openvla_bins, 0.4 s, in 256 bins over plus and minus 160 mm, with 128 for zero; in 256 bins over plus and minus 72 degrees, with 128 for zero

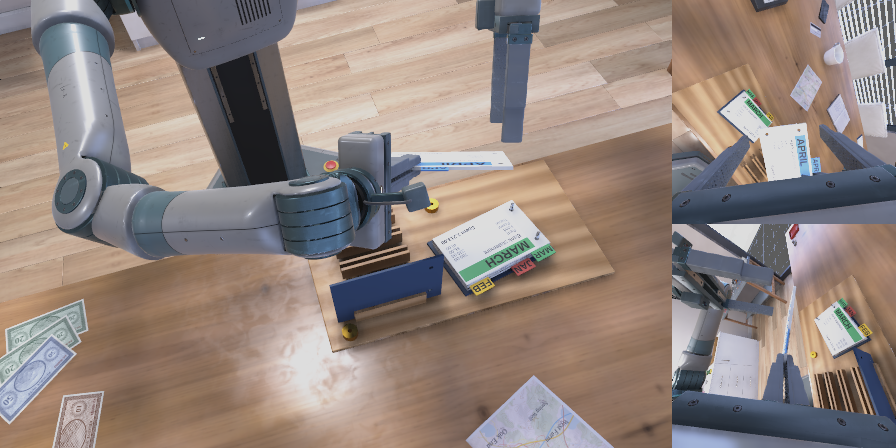R 101 -80 796, 47 -28 84, 4 95 30, 4. L 230 -138 789, 3 94 34, -14 34 -93, 128. Base. Camera 868, -11 -58 -81

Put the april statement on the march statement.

130 128 127 129 129 129 0 128 128 128 128 128 128 255 128 128 128
